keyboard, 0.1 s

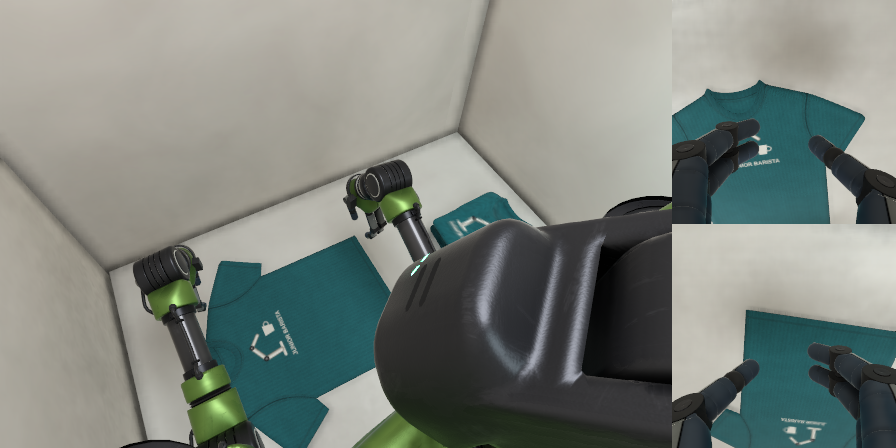R 34 921 651, 0 100 0, 64 0 -77, 45, tips 0 -32 145, 12 30 147, -12 30 147. L -351 921 466, 0 100 0, -21 0 98, 45, tips 0 32 145, 12 -31 147, -12 -31 147. Base. Camera 1107, -3 82 58, 100 4 0

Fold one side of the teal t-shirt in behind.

R> f9 L> f9
